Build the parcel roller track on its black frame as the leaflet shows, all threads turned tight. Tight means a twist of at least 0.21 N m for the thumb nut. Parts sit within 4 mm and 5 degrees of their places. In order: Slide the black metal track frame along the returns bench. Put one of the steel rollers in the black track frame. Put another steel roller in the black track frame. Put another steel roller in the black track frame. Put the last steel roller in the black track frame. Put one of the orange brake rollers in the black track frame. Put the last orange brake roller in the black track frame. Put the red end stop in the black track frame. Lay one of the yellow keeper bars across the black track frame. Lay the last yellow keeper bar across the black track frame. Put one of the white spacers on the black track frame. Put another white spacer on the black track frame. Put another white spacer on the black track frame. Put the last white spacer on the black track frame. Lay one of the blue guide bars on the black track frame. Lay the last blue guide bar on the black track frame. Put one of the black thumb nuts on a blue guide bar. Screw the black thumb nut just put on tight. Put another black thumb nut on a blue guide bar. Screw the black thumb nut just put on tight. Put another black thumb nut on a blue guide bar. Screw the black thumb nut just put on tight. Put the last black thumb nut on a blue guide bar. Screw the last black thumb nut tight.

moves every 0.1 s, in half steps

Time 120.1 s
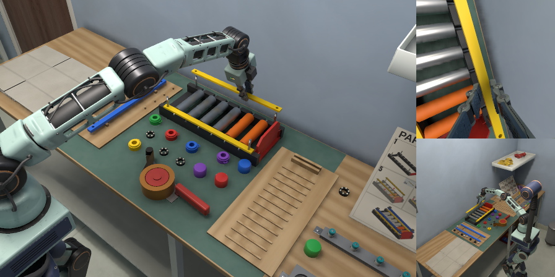C545 R538701509524592532558460571020e456624428

hold
hold
hold
R500508500
R500514502
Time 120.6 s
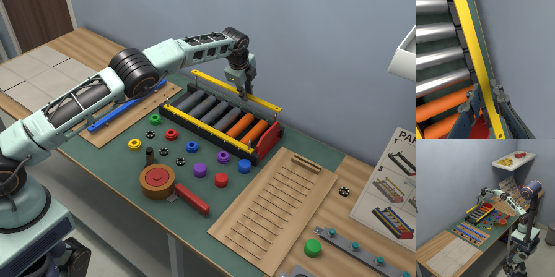C545 R538702509524592532558460571020e456624428

R502516502
R502512502
R500510500
R498510500
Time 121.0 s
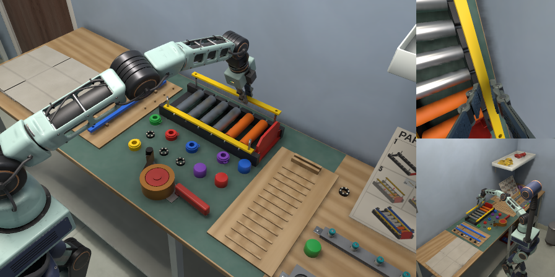C545 R538705510524592532558460571020e457625429

R498510498
R498510498
R498510498
R500512498
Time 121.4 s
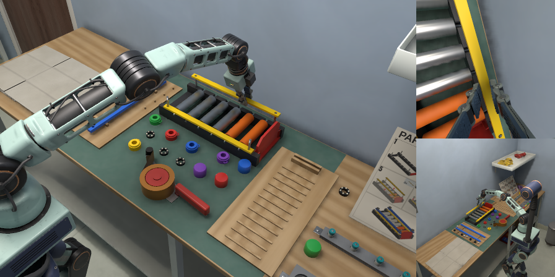C545 R537707509524592532558460571020e457625428

R500516498
R500518498500500500500
R498512498
hold
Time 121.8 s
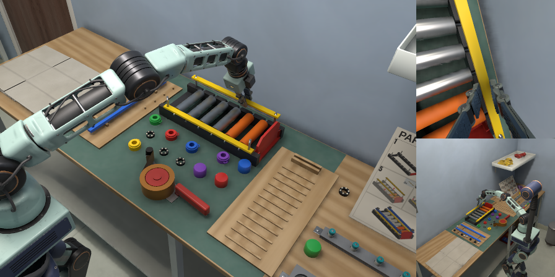C545 R537708509525591533558459570020e457625428

hold
R500504498
R502496498
R502494498
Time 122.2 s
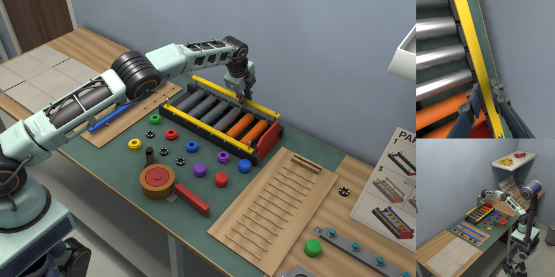C545 R538708509524592532558460571020e457626428

R500494498
R498504498
R498514498
R498514498
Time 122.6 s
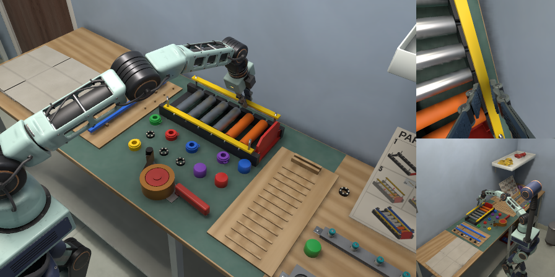C545 R538709509525591532558459571020e457626428

hold
hold
hold
R500506500498500502500
R500514500496500504500
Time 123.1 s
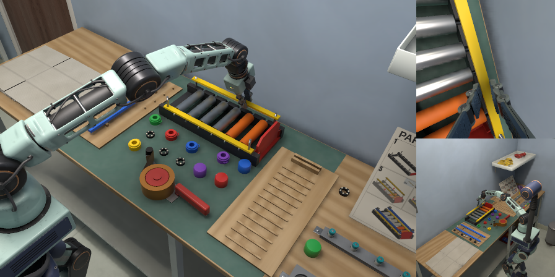C545 R538710509524592532558460571020e457627429

R500520502496500504500
R500520502496500502500
R500514500
R500510500
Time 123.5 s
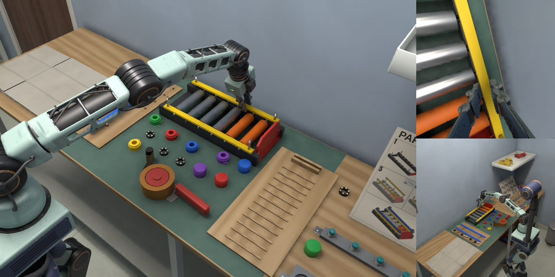C545 R538714509522593529559464572020e457633431

R500506500
R500506500500500502510
R500504502500500502507
hold
